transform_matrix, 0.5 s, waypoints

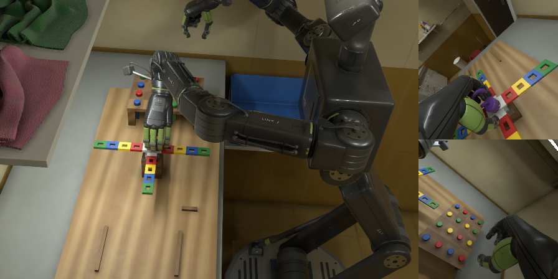R 420 -354 278, 0 0 -100, 100 0 0, 21, tips 15 21 125, 15 72 125, 6 43 74, -10 40 66, -21 39 59. L 521 2 140, 0 1 -100, -10 -100 -1, 42, tips 15 -18 125, 21 -75 125, 4 -75 125, -13 -76 122, -28 -78 109. Base. Camera 388 1103 1161, -2 -74 -67, -100 -3 6
right matrix: 0.000 1.000 -0.002 0.420 1.000 0.000 0.000 -0.354 0.000 -0.002 -1.000 0.278; gripper: 0.021; thumb: 0.015 0.021 0.125; index: 0.015 0.072 0.125; middle: 0.006 0.043 0.074; ring: -0.010 0.040 0.066; little: -0.021 0.039 0.059
left matrix: 0.995 -0.097 0.005 0.521 -0.097 -0.995 0.009 0.002 0.004 -0.009 -1.000 0.140; gripper: 0.042; thumb: 0.015 -0.018 0.125; index: 0.021 -0.075 0.125; middle: 0.004 -0.075 0.125; ring: -0.013 -0.076 0.122; little: -0.028 -0.078 0.109
base: 0.000 0.000 0.000

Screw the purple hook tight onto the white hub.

right matrix: 0.000 1.000 -0.002 0.420 1.000 0.000 0.001 -0.354 0.001 -0.002 -1.000 0.278; thumb: 0.015 0.021 0.124; middle: 0.006 0.043 0.075; ring: -0.010 0.040 0.067; little: -0.020 0.039 0.060
left matrix: 0.984 -0.179 0.004 0.523 -0.179 -0.984 0.010 0.002 0.002 -0.011 -1.000 0.140; gripper: 0.027; thumb: 0.015 -0.028 0.124; index: 0.021 -0.071 0.125; middle: 0.004 -0.073 0.125; ring: -0.013 -0.069 0.122; little: -0.027 -0.071 0.109
